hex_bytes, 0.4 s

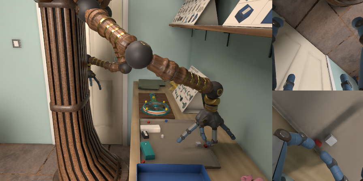R 371 577 929, 0 100 0, -13 0 99, 25, tips 0 -22 163, 146 0 157, 0 22 163, -146 0 158. L -441 610 1896, 0 100 0, -1 0 -100, 195, tips 0 110 179, 110 0 179, 0 -110 179, -110 0 179. Base. Camera 611, 1 31 95, 100 -2 0

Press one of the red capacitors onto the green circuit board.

7F8800854800802838DE9800800800800800800800800800800800800800800800800800800000800800800800800800800800800800800800800800800
